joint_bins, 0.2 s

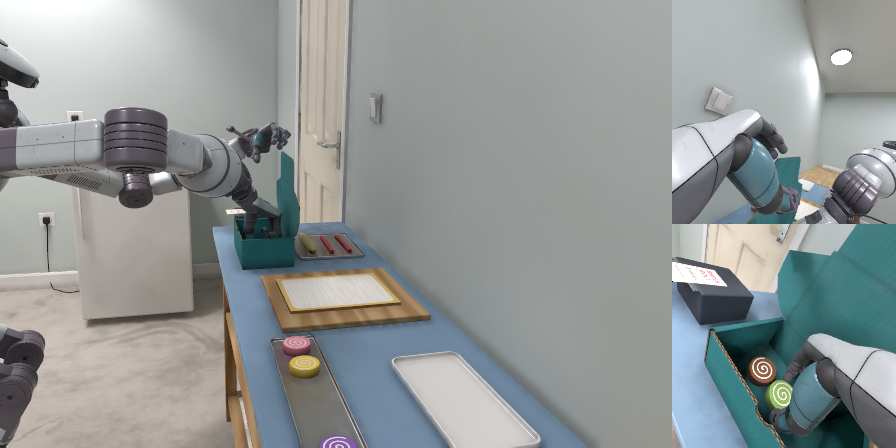R joints -41 140 64 102 64 -45 55, 829 -88 31, 1 0 -100, 93 37 0, 32, tips 21 22 154, 21 93 155, 9 54 91. L joints 95 27 -32 72 129 -64 -23, 872 51 296, -29 -88 -37, -60 47 -65, 63, tips 21 -16 153, 30 -99 155, 6 -100 154. Torso joints 276. Base. Camera 459 -1631 531, 35 90 -26, 94 -35 3

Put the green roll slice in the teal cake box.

128 128 128 128 128 128 128 69 128 126 128 128 130 128 128 128 128 128 128 128 128 128 128 128 136 128 128 128 128 128 128 128 128 128 128 128 128 128
